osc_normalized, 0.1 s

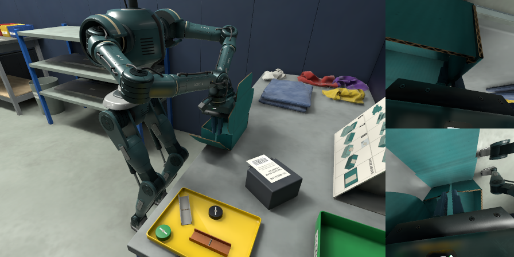R 465 -109 874, 5 -1 -100, -100 5 -5, 13. L 504 97 837, 56 -1 -83, 3 100 1, 9. Base. Camera 729 -848 1341, -39 77 -50, 89 45 0

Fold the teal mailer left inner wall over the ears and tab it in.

[0.000, 0.000, 0.000, 0.000, 0.000, 0.000, 0.75, -0.002, 0.009, 0.012, 0.000, 0.000, 0.000, 1.00, 0.000, 0.000, 0.000]
